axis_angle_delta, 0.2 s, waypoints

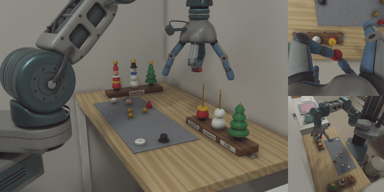R 554 -347 169, 0 0 -100, 100 10 0, 22, tips 0 -20 127, 98 0 155, 0 20 128, -98 0 156. Camera -289 -586 370, 85 43 -30, 44 -90 -2

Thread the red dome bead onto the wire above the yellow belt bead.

position: 0.2 -2.0 -1.9; rotation: -0.93 -0.38 -0.05 0.3; gripper: 0.7; thumb: 0.0 0.6 -0.5; index: 0.0 0.0 0.0; middle: 0.0 -1.1 -0.9; ring: 0.1 0.0 0.0
